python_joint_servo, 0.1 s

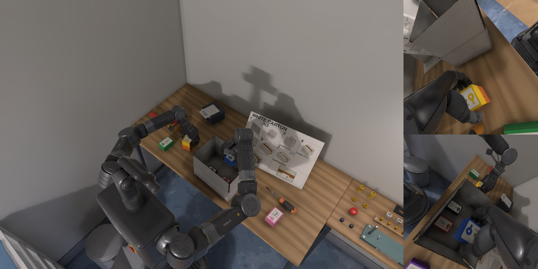R joints 78 9 -56 66 78 -96 -40, 529 -10 1037, 0 -26 -97, -1 97 -26, 51, tips 15 12 124, 21 78 125, 4 78 125, -13 77 122, -28 75 109. L joints 57 43 -51 66 81 -82 -61, 528 329 871, -7 25 -97, -25 93 26, 73, tips 15 -3 125, 21 -91 125, 4 -91 125, -12 -92 121, -27 -93 108. Torso joints 329. Base. Camera -128 -521 2273, 42 46 -78, 71 -70 -3
right.servo_j([1.359, 0.158, -0.969, 1.143, 1.360, -1.672, -0.700])
right.gripper.move(0.051)
right.move_thumb(0.015, 0.012, 0.124)
right.move_index(0.021, 0.078, 0.125)
right.move_middle(0.004, 0.078, 0.125)
right.move_ring(-0.013, 0.077, 0.122)
right.move_little(-0.028, 0.075, 0.109)
left.servo_j([0.999, 0.754, -0.883, 1.160, 1.421, -1.435, -1.073])
left.gripper.move(0.073)
left.move_thumb(0.015, -0.003, 0.125)
left.move_index(0.021, -0.091, 0.125)
left.move_middle(0.004, -0.091, 0.125)
left.move_ring(-0.012, -0.092, 0.121)
left.move_little(-0.027, -0.093, 0.108)
torso.move(0.329)
base.move(0.000, 0.000, 0.000)

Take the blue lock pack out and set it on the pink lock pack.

right.servo_j([1.388, 0.351, -0.988, 1.277, 1.485, -1.705, -0.716])
right.gripper.move(0.036)
right.move_thumb(0.016, 0.030, 0.122)
right.move_index(0.021, 0.065, 0.123)
right.move_middle(0.004, 0.074, 0.124)
right.move_ring(-0.013, 0.076, 0.121)
left.servo_j([1.118, 0.775, -0.895, 1.228, 1.469, -1.557, -0.994])
left.gripper.move(0.076)
left.move_thumb(0.015, -0.001, 0.125)
left.move_index(0.021, -0.092, 0.125)
left.move_middle(0.004, -0.093, 0.125)
left.move_ring(-0.012, -0.093, 0.121)
left.move_little(-0.027, -0.094, 0.107)
